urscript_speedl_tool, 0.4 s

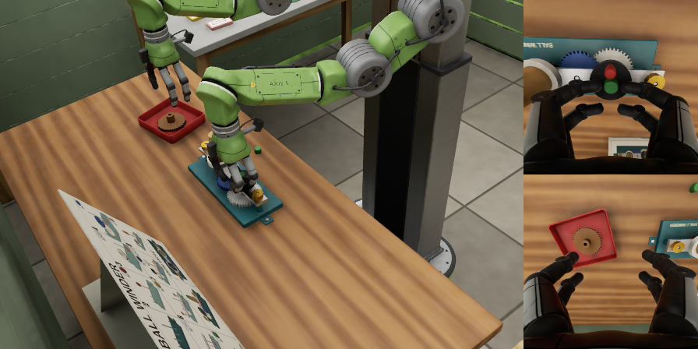R -313 780 1217, 0 100 0, 56 0 -83, 90, tips 18 -53 146, 18 53 147, -18 53 146, -18 -53 146. L -146 862 941, 0 100 0, 56 0 -83, 24, tips 18 20 131, 18 -20 131, -18 -18 130, -18 18 129. Base. Camera 1780, -7 67 74, 100 10 0

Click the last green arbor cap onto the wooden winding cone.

speedl(in_tool([0.000, 0.000, 0.000, 0.00, 0.00, 0.00]), a=5) # right
rq_move(72) # right
set_thumb([0.000, 0.000, 0.000]) # right
set_index([0.000, 0.000, 0.000]) # right
set_middle([0.000, 0.000, 0.000]) # right
set_ring([0.000, 0.000, 0.000]) # right
speedl(in_tool([0.002, -0.001, -0.096, 0.00, 0.00, 0.00]), a=5) # left
rq_move(209) # left
set_thumb([0.000, 0.000, 0.000]) # left
set_index([0.000, 0.000, 0.000]) # left
set_middle([0.000, 0.000, 0.000]) # left
set_ring([0.000, 0.000, 0.000]) # left
set_base([0.000, 0.000, 0.000])
